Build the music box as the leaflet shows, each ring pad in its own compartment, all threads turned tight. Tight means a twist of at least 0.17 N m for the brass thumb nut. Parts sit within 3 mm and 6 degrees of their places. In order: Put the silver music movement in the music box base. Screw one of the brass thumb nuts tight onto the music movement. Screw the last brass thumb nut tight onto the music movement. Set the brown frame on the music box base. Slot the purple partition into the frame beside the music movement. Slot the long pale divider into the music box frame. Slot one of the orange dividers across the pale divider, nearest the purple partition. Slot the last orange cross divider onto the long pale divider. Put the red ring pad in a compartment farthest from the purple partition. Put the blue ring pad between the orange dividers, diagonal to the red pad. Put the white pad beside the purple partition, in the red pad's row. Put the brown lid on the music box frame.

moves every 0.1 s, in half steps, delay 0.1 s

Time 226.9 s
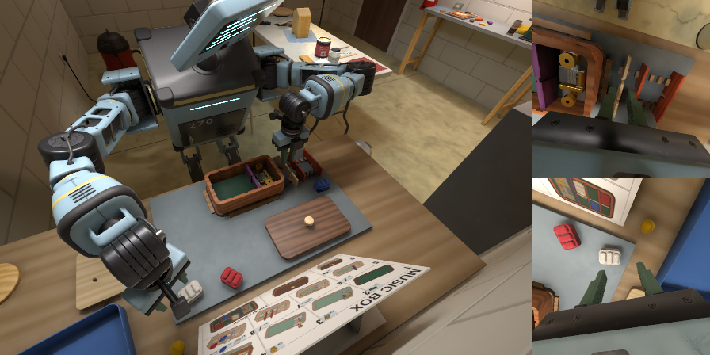C550 R454643288500600500450500413053e399596342 L523653400500600500588500547021e582600449

hold
hold
L500506500
L500514500500502500500
L499526498
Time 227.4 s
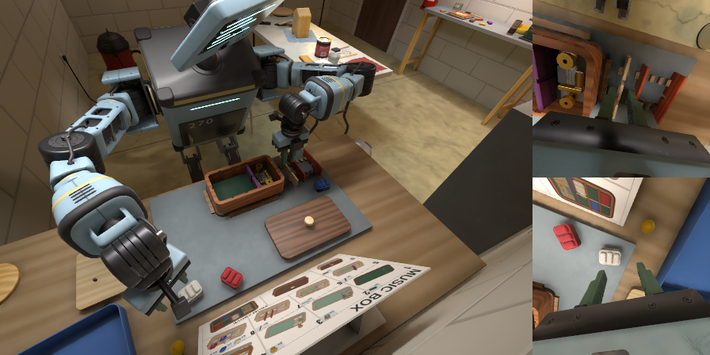C550 R454643288500600500450500413053e399596342 L523654400500600500588500547021e582601449

L499536498500502500500
L500540500
L500536500
L500526500
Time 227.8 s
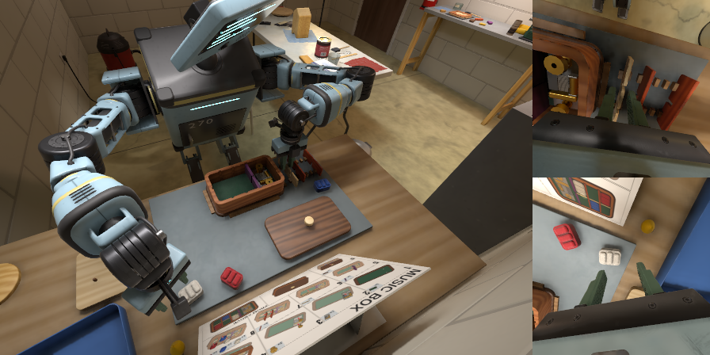C550 R454643288500600500450500413053e399596342 L523660400500600500589500546021e582604449

L500518500
hold
L500502500
hold
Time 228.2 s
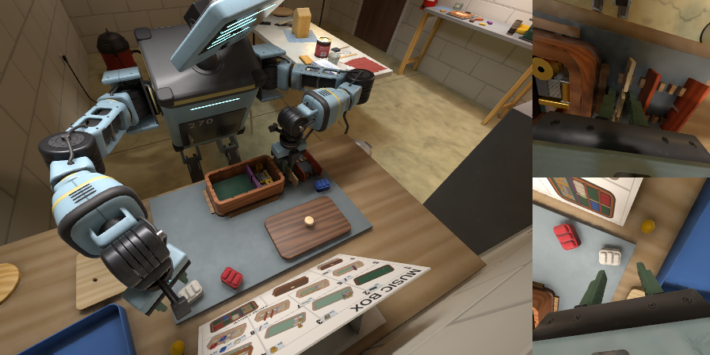C550 R454643288500600500450500413053e399596342 L523664400500600500589500546021e582607448

hold
L500500500500500500479
hold
hold
hold
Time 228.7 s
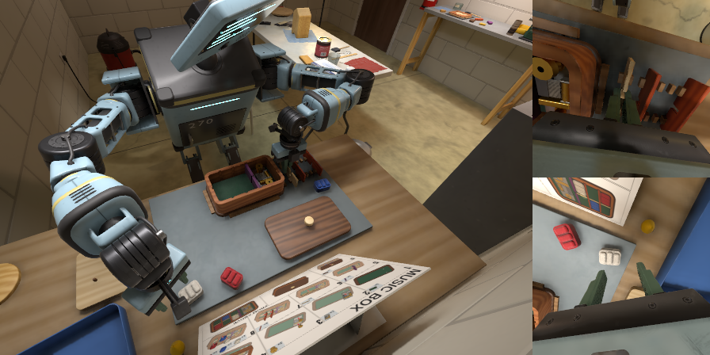C550 R454643288500600500450500413053e399596342 L523664400500600500589500546006e582607448

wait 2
L500496500
L500488500
L500472500
L500458500
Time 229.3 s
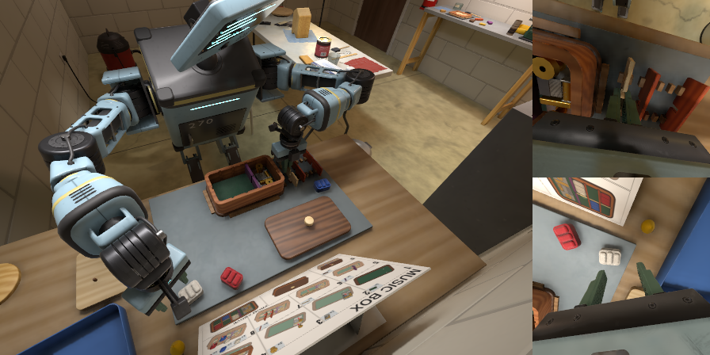C550 R454643288500600501450500413053e399596342 L523663400500600500589500546005e582605449

Re502500499 L497444497500498500500e496466499
L492434494502492499500e491458493
L481434488502480499500
L464446481500466500500
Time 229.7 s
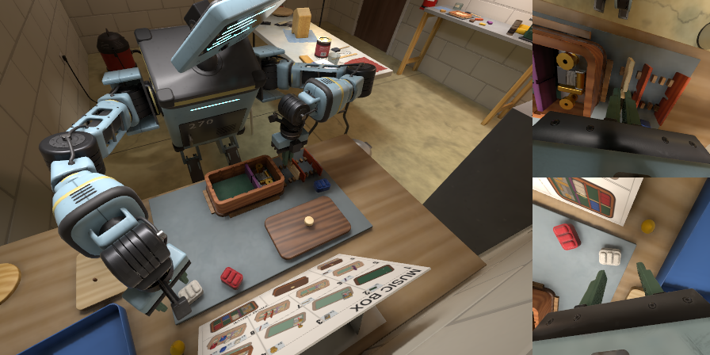C550 R454643288500600501450500413053e400596342 L522652399500600500588500548005e581600448

L448464472500450500500
L430480463500436500500e451464432
L419492456500426500500e441462428
L414498454498418501500
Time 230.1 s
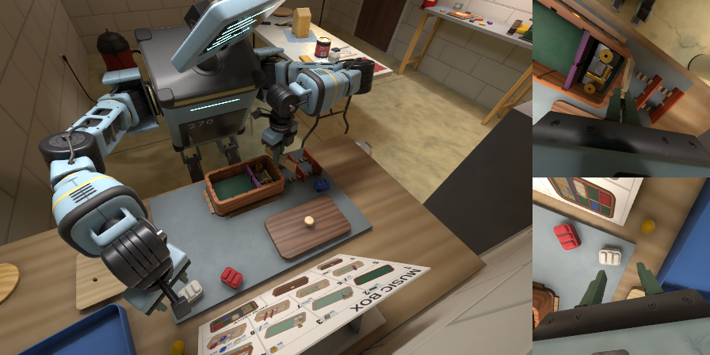C550 R454643288500600500450500413053e399596342 L512643393500600500565499576005e574592437

L411500453498416501500
L409500453500414500500
L414504454500418500500e420474441
L421506456498424501500e426478452
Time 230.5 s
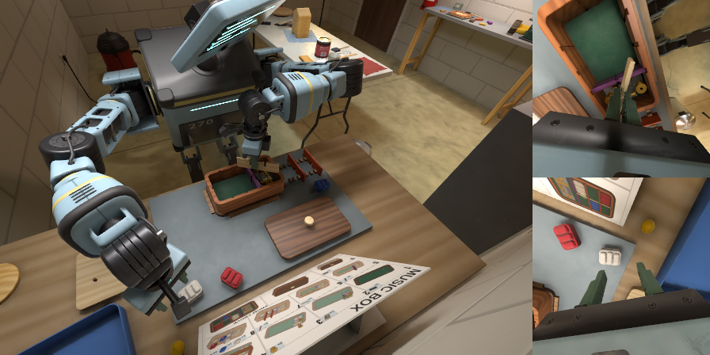C550 R454643288500600500450500413053e399596342 L493643383500600501510499600005e559586421

L432510464498436501500e435488461
L448512474498450501500e452496472
L466512482498466501500e466498482
L481510490498482501500
